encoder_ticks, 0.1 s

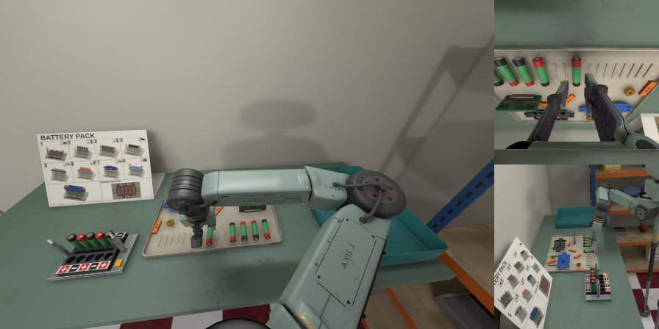R joints 57 100 -76 142 -91 90 -93, 580 79 83, 31 -1 -95, 2 100 0, 27. Torso joints 614. Base. Camera 243 -11 560, 81 -10 -58, -12 -99 0
2694,3186,1182,3661,1015,3070,992,27,614,0,0,2048

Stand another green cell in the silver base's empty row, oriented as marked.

2694,3184,1175,3662,1009,3068,995,27,614,0,0,2048
